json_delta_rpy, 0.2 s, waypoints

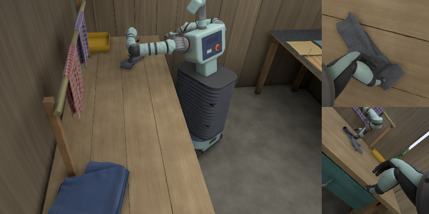R 474 -33 863, 23 36 -91, 50 76 42, 40, tips 13 13 104, 18 66 105, 4 66 105. L 453 412 851, -40 70 -59, -29 52 81, 32, tips 13 -17 104, 18 -62 105, 3 -62 105. Base. Camera -1019 1435 1893, 55 -52 -66, -66 -75 4

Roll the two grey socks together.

{"right": {"position": {"x": -0.1, "y": 0.1, "z": 0.1}, "thumb": {"thumb_x": 0.0, "thumb_y": -1.0, "thumb_z": 0.4}, "index": {"index_x": 0.0, "index_y": 0.3, "index_z": 0.0}, "middle": {"middle_x": 0.0, "middle_y": -0.1, "middle_z": 0.0}}, "left": {"position": {"x": 1.6, "y": -2.5, "z": 10.1}, "rotation": {"roll": -6.8, "pitch": -3.6, "yaw": -0.4}, "thumb": {"thumb_x": -0.1, "thumb_y": -0.2, "thumb_z": 0.0}, "index": {"index_x": -0.1, "index_y": 0.0, "index_z": 0.4}, "middle": {"middle_x": 0.0, "middle_y": -0.8, "middle_z": -0.2}}}
